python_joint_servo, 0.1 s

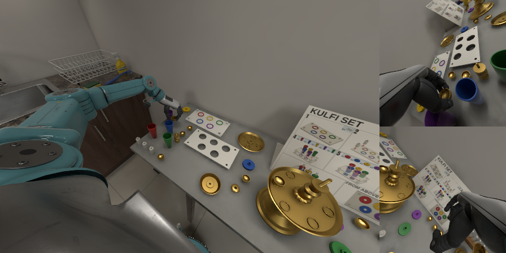R joints 42 96 -21 132 84 -64 32, 406 -350 253, 0 0 -100, 98 20 0, 34, tips 15 13 110, 15 81 111, 6 43 75. L joints 64 69 -63 74 110 -57 -55, 520 442 77, 0 0 -100, -69 73 0, 23, tips 15 -26 125, 24 -63 126, 6 -65 125. Torso joints 299. Base. Head 36 44. Camera 137 49 538, 57 42 -70, 59 -80 0
right.servo_j([0.728, 1.680, -0.368, 2.305, 1.471, -1.113, 0.552])
right.gripper.move(0.034)
right.move_thumb(0.015, 0.013, 0.110)
right.move_index(0.015, 0.081, 0.111)
right.move_middle(0.006, 0.043, 0.075)
left.servo_j([1.114, 1.211, -1.106, 1.296, 1.924, -0.995, -0.958])
left.gripper.move(0.023)
left.move_thumb(0.015, -0.026, 0.125)
left.move_index(0.024, -0.063, 0.126)
left.move_middle(0.006, -0.065, 0.125)
torso.move(0.299)
base.move(0.000, 0.000, 0.000)
head.move(0.636, 0.775)

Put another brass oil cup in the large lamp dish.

right.servo_j([0.728, 1.682, -0.369, 2.305, 1.472, -1.111, 0.552])
right.move_thumb(0.015, 0.012, 0.110)
right.move_index(0.015, 0.081, 0.112)
right.move_middle(0.006, 0.044, 0.075)
left.servo_j([1.176, 1.171, -1.095, 1.312, 1.889, -1.072, -0.933])
left.gripper.move(0.008)
left.move_thumb(0.017, -0.036, 0.123)
left.move_index(0.023, -0.057, 0.125)
left.move_middle(0.006, -0.061, 0.123)
